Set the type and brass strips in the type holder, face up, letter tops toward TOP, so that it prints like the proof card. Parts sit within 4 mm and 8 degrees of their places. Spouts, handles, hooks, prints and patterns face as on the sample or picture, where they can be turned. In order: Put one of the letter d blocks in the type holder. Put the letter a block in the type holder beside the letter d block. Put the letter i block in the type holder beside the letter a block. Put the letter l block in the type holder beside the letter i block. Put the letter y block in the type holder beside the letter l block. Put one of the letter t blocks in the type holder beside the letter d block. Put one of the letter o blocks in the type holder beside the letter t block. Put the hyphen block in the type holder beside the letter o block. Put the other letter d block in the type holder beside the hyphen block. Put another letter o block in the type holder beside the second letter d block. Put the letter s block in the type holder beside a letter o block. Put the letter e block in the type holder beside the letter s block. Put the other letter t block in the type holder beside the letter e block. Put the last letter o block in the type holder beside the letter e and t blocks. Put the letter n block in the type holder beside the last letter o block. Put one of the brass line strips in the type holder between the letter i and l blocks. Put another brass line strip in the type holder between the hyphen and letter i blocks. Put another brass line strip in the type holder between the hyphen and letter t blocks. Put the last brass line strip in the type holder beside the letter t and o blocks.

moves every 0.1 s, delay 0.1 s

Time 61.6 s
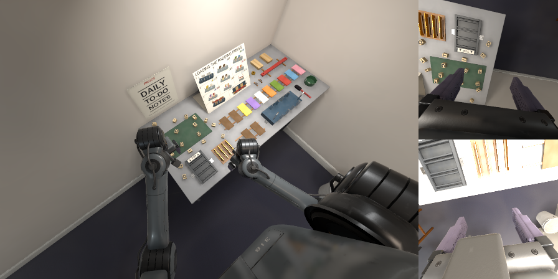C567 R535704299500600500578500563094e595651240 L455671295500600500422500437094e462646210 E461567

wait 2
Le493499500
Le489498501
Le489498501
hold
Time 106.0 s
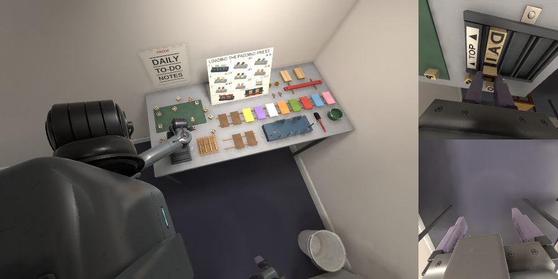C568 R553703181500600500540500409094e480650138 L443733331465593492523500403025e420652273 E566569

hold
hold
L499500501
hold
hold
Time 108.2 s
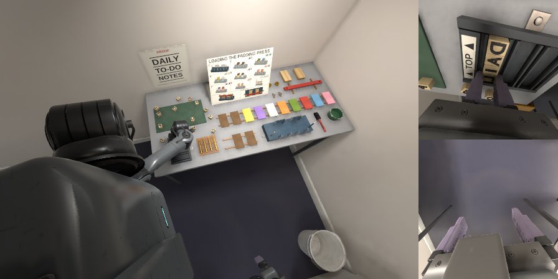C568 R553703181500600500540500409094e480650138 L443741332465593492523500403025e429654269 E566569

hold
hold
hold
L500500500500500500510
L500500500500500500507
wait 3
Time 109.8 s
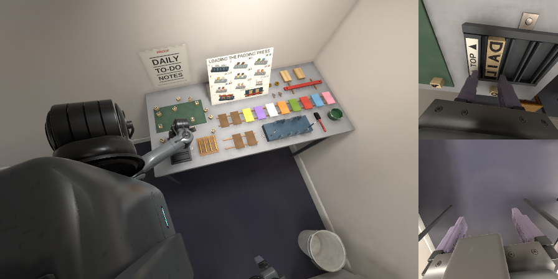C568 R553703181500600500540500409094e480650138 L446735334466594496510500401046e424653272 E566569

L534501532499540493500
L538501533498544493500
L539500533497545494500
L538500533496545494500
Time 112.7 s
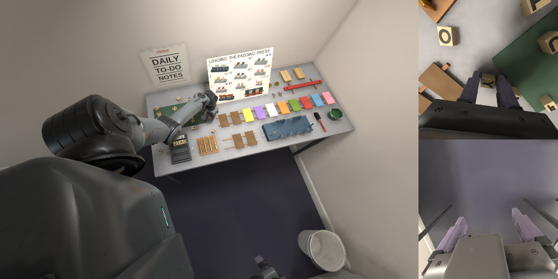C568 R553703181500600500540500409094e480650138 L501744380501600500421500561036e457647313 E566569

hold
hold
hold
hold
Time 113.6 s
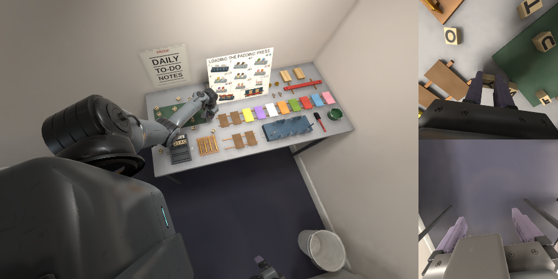C568 R553703181500600500540500409094e480650138 L501738380501600500421500561025e455648311 E566569

L479488483499507500500
L469495475500510501500e474509472
L460499468500512501500e469509466
L455500464500514500500e468508461
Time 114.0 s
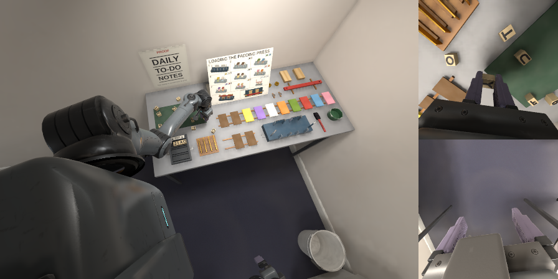C568 R553703181500600500541500409094e480650138 L490734371500600500428500570025e447653301 E566569

L453501462500515500500
L453501462499515500500
L453501463499515500500
L453502463500515500500
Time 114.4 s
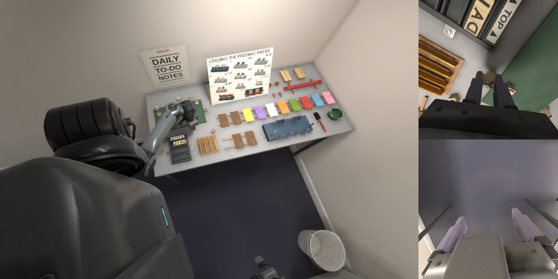C568 R553703181500600500540500409094e480650138 L469733355500600500446500584025e433655284 E566569

L453502462500515500500
L455502463500515500500
L459502467500514500500
L465501471499511500500
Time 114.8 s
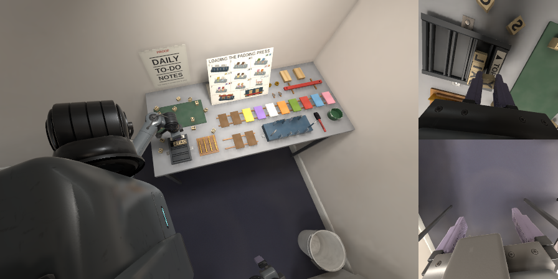C568 R553703181500600500540500409094e480650138 L449734338500600500467500594025e418650268 E566569

L475500480499508500500
L486501489500505500500
L494501495
hold
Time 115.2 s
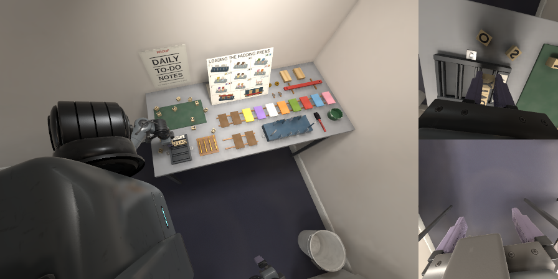C568 R553703181500600500540500409094e480650138 L439734331500600500477500597025e408645262 E566569

hold
hold
L499505500
L499510500
L500512500
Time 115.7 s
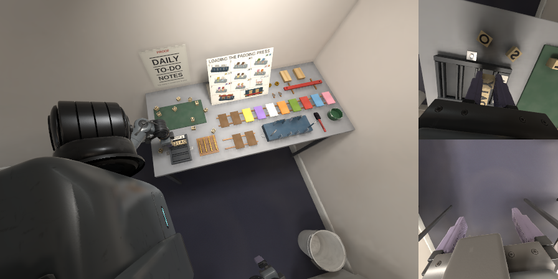C568 R553703181500600500540500409094e480650138 L439735331500600500477500597025e407645261 E566569

L501511500
L501509500
L500507500
L500505500
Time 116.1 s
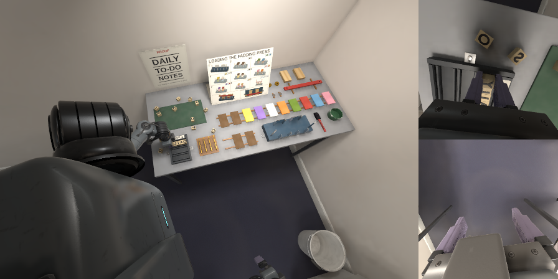C568 R553703181500600500540500409094e480650138 L439740331500600500477500597025e406644263 E566569

L500503500
hold
hold
L501500500500500500510
L501500500500500500507
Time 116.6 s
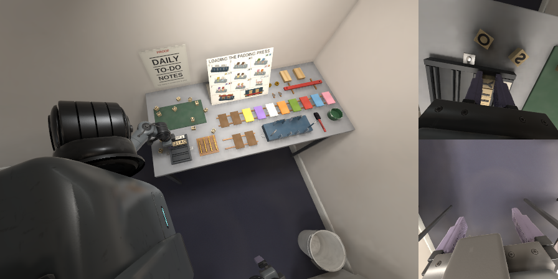C568 R553703181500600500540500409094e480650138 L439742331500600500477500597025e406644264 E566569

L500500500
hold
L500499500
L500493500
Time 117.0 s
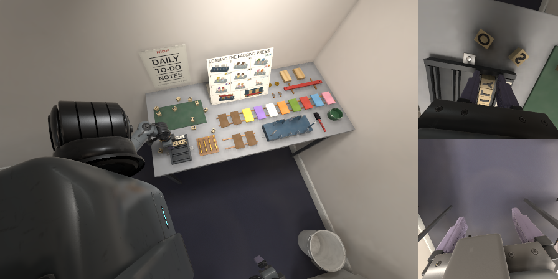C568 R553703181500600500540500409094e480650138 L439742331500600500477500597034e406644264 E566569

L500486501500501500514
L503487503500505500500
L508491506500511500500
L515495513500521500500
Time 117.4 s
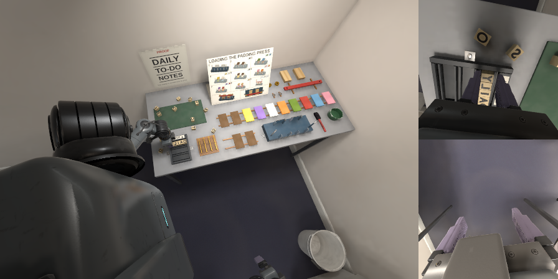C568 R553703181500600500540500409094e480650138 L440737332500600500483500598033e406644263 E566569

L521498519500530500500
L526500524500538500500e499502543
L529500526500543500500e503501550
L531500527500545500500e505498554
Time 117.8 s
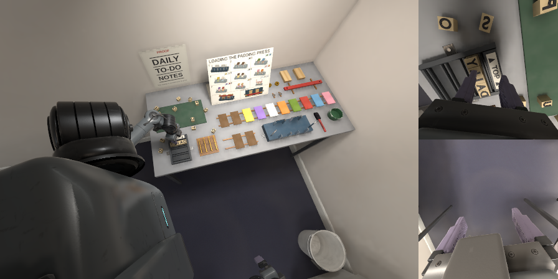C568 R553703181500600500541500409094e480650138 L450736340500600500532500595046e405645277 E566569

L531500528500545500500e508496554
L530501527500545500500e513494553
L530501526500544500500e516492550
L527501524500540500500e518492543
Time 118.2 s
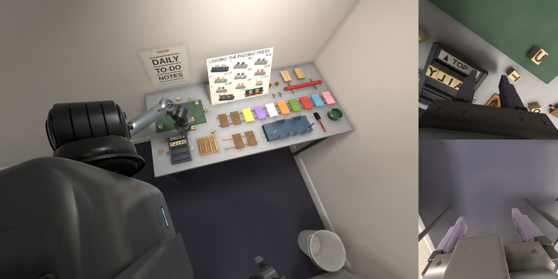C568 R553703181500600500540500409094e480650138 L464737352500600500585500552046e408643301 E566569

L523501521500534500500
L516500514499524500500
L510500508499514499500
L505500504500506499500
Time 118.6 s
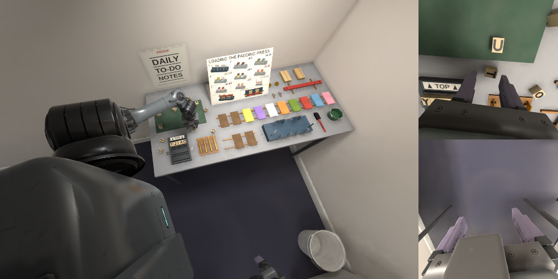C568 R553703181500600500540500409094e480650138 L473737360500600500600500510046e416640317 E566569

hold
hold
L500507499500499500490
L500513499
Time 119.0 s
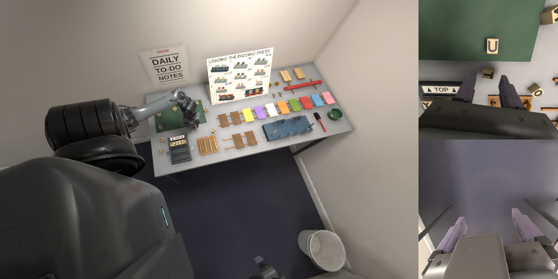C568 R553703181500600500540500409094e480650138 L473737361500600500600500506046e417640318 E566569

L500514499
L500512500
L500508500
L500505500
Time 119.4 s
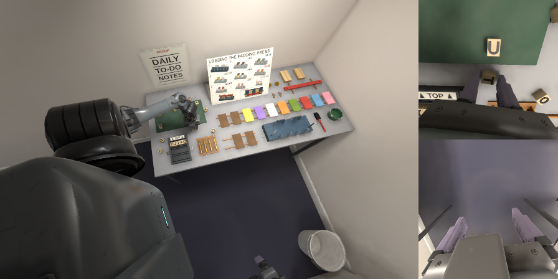C568 R553703181500600500540500409094e480650138 L473743360500600500600500507036e419640318 E566569

hold
hold
L500500500500500500478
hold
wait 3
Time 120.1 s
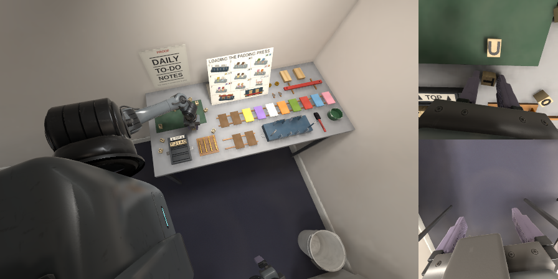C568 R553703181500600500540500409094e480650138 L473744360500600500600500507036e419641318 E566569

hold
hold
hold
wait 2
L500490500
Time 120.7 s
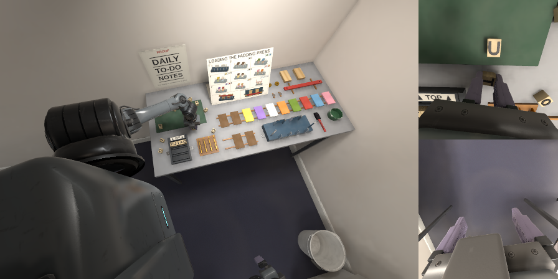C568 R553703181500600500540500409094e480650138 L473744360500600500600500507025e419641318 E566569

L500481499500499500500
L499478497500495500500e492500493
L498481493500490500500
L496488485500480500500
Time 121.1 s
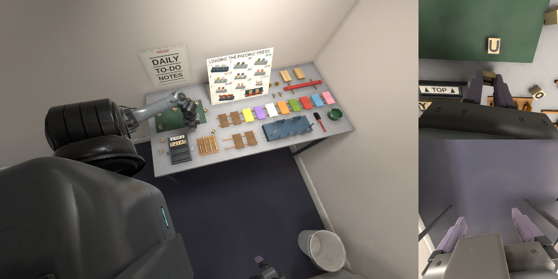C568 R553703181500600500541500409094e480650138 L473737360500600500599500510025e416640317 E566569

L494495478500471500500
L492499472500463501500e494514460
L491500469500457501500e497516452
L490501467500455500500e498513448
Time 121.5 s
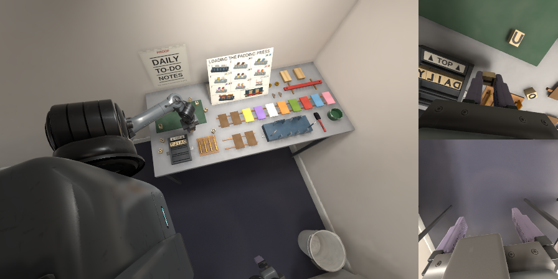C568 R553703181500600500540500409094e480650138 L471734351500600500587500550025e413644304 E566569

L490501467500455500500e499510446
L490502468500455500500
L491502469500455500500
L492501471500459500500
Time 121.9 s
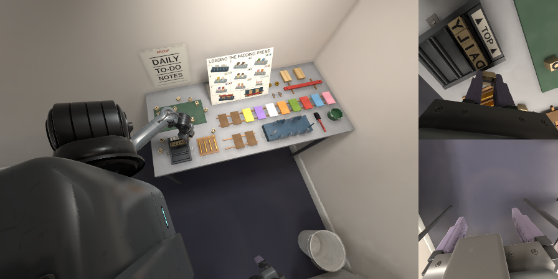C568 R553703181500600500540500409094e480650138 L466734337500600500535500594025e413649281 E566569

L493501475500466500500
L495501483500476500500
L497501490500486500500
L499500496500494500500
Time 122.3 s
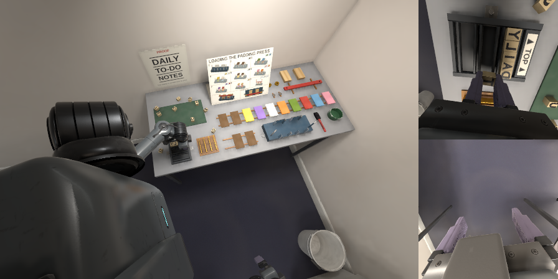C568 R553703181500600500540500409094e480650138 L463734326500600500483500599025e413648264 E566569

hold
L500500500500500500500
hold
L500501500
L500505500
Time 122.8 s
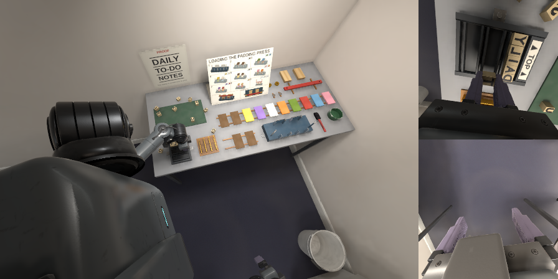C568 R553703181500600500540500409094e480650138 L463734325500600500477500597025e413648262 E566569

L500510500
L500511500
L500511501
L500510500
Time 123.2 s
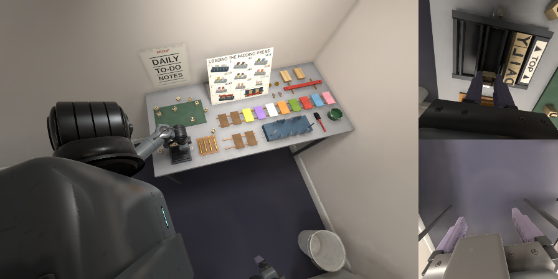C568 R553703181500600500540500409094e480650138 L463739325500600500477500597025e411647265 E566569

L500507500501500500500
L500505500
L500503500
L501501500
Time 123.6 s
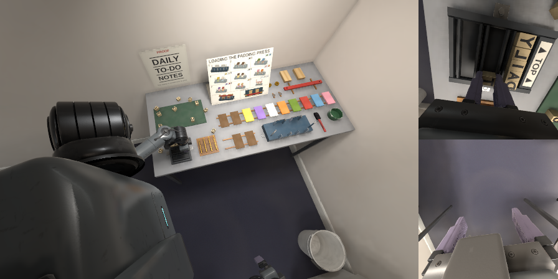C568 R553703181500600500540500409094e480650138 L463742325500600500477499597025e410647267 E566569

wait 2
L500500501500500500510
L500500501500500500507
L500500500
hold
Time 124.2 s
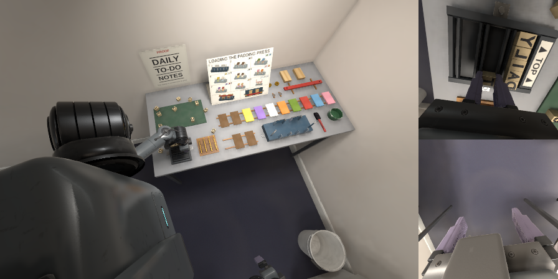C568 R553703181500600500540500409094e480650138 L463742325500600500477500597025e410647267 E566569

hold
hold
L500496500
L500489500
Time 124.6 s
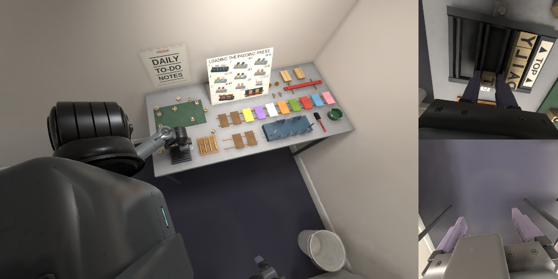C568 R553703181500600500540500409094e480650138 L463742325500600500477500597032e410647267 E566569

L496486500500501500514
L490488499500502500500
L479493498500506500500
L464497497499510500500
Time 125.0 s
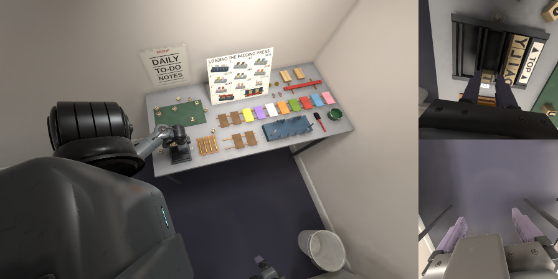C568 R553703181500600500540500409094e480650138 L461737325500600501479499598032e410646264 E566569

L451500497499513500500
L443501496500516500500e466477497
L443501495500516500500
L448502495500514500500
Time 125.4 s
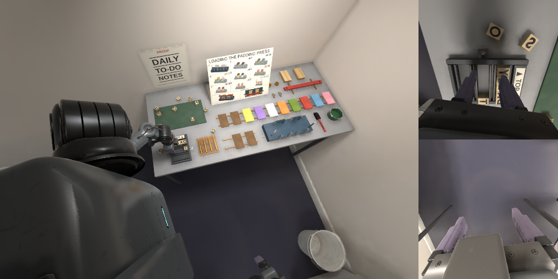C568 R553703181500600500541500409094e480650138 L441736323500600500498500600046e398639262 E566569

L460502497500511500500
L474501498500508500500
L487500499500504500500
hold
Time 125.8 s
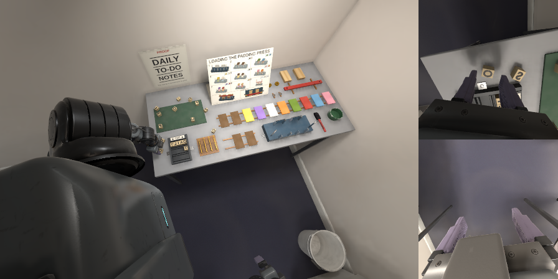C568 R553703181500600500540500409094e480650139 L423737322500600500516500599046e388631263 E566569

hold
L500500500
hold
L500504500500501500490
L500510500
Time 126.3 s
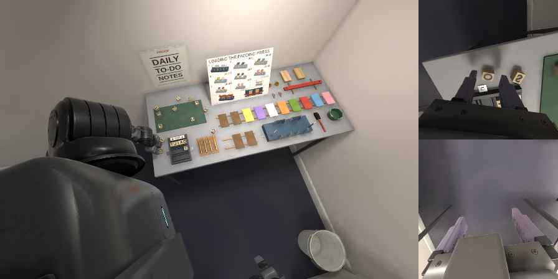C568 R553703181500600500540500409094e480650138 L422737322500600500517500599046e387630263 E566569

L500513500
L500513500
L500510501
L500506500
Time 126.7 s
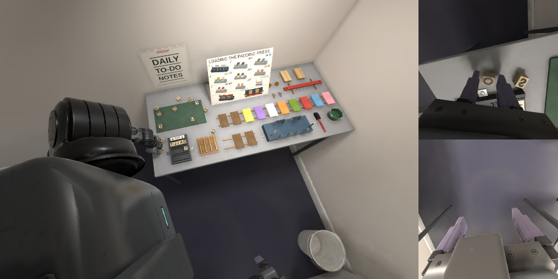C568 R553703181500600500540500409094e480650138 L422742322500600500518500598036e388632265 E566569

L500503500
hold
hold
L500500500500500500478
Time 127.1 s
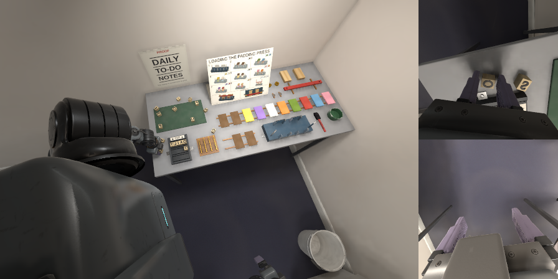C568 R553703181500600500541500409094e480650138 L422744322500600500518500598036e389632265 E566569

hold
hold
hold
hold
hold
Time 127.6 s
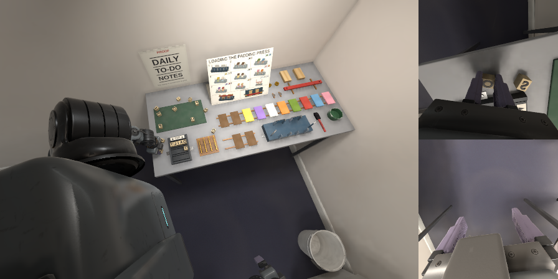C568 R553703181500600500540500409094e480650138 L422744322500600500518500598025e389632265 E566569

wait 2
L500490500
L500481500
L504479500500499500500e499498492
L512482501500496500500
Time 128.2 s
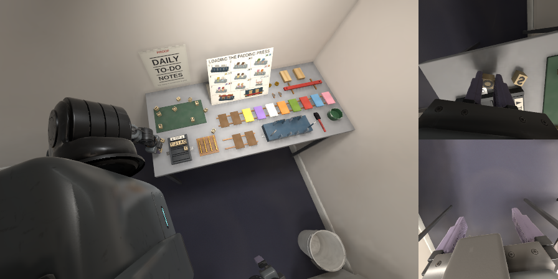C568 R553703181500600500540500409094e480650138 L422738322500600500517500598025e387631264 E566569

L524488501500492500500
L535494502500488500500
L544499502500485500500
L549501502500484500500
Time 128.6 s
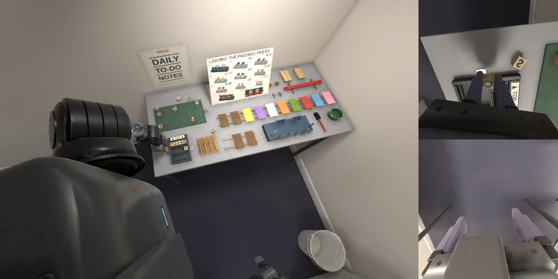C568 R553703181500600500540500409094e480650138 L434734322500600500503500600025e392634262 E566569

L547501502500484500500
L540502502500486500500
L528502501500490500500
L516501500500494500500
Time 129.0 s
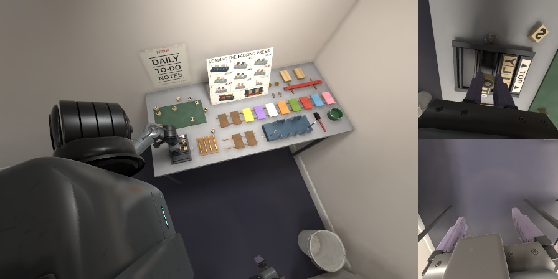C568 R553703181500600500540500409094e480650138 L453734323500600500481500598025e405643261 E566569

L507500500
hold
hold
hold
L500505501
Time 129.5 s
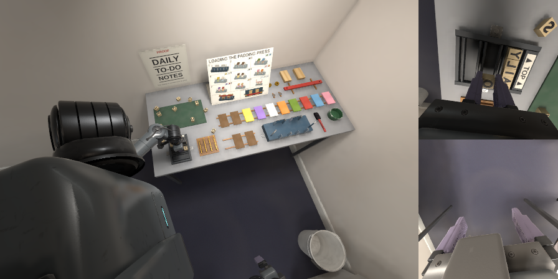C568 R553703181500600500541500409094e480650138 L456734323500600500477500597025e407645261 E566569

L500510501
L500511500
L500511500
L501509500
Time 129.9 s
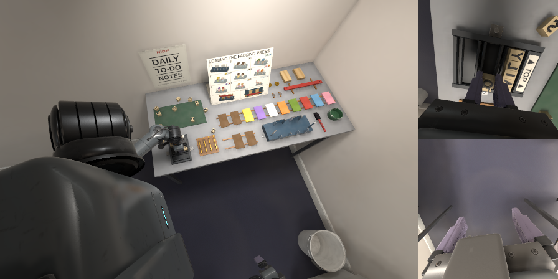C568 R553703181500600500540500409094e480650138 L456738323500600500477500597025e406645263 E566569

L501507500
L501505500
L500503500
hold
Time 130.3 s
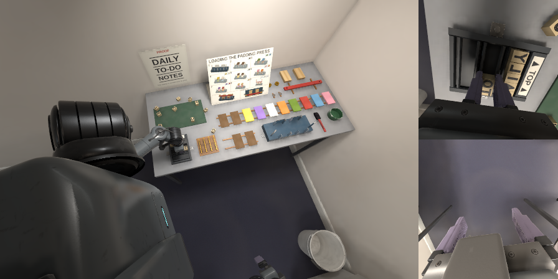C568 R553703181500600500540500409094e480650138 L456741323500600500477500597025e406645265 E566569

L500501500
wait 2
L500500500499500500510
L500500500499500500507
hold
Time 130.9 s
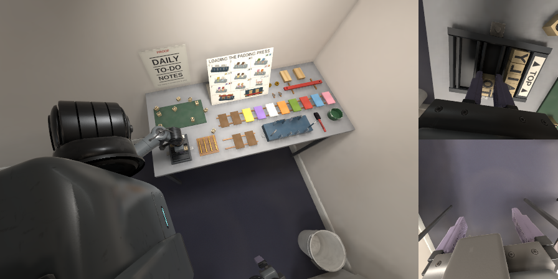C568 R553703181500600500541500409094e480650138 L456741323500600500477500597025e406645266 E566569

hold
hold
hold
L500499500
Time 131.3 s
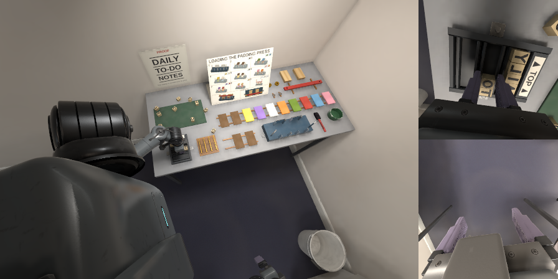C568 R553703181500600500540500409094e480650138 L456742323500600499477501597032e407645266 E566569

L500491500
L500484501500500500514
L499483506500502501500
L498486514500505501500
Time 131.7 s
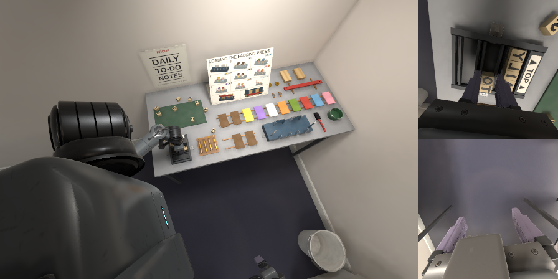C568 R553703181500600500540500409094e480650138 L456738324500600499477501597032e407645264 E566569

L497491528500509502500
L495497541500513504500
L494499552500516505500
L493498558500518506500e514505553
